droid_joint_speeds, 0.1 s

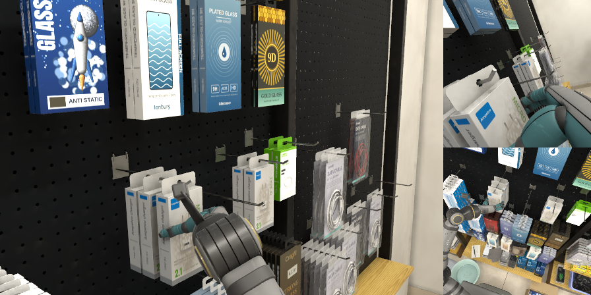R joints 105 -66 53 74 41 60 101, 557 88 1265, 94 -3 -33, -2 -100 3, 72, tips 13 -5 105, 18 79 105, 3 79 106. Torso joints 462. Camera 100 545 1510, 63 -76 -18, -77 -64 -2

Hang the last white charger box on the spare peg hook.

[0.00, 0.00, 0.00, 0.00, 0.00, 0.00, 0.00, 0.30, 0.000, 0.000, 0.000, 0.000, 0.000, 0.000, 0.000, 0.000, 0.000, 0.000]
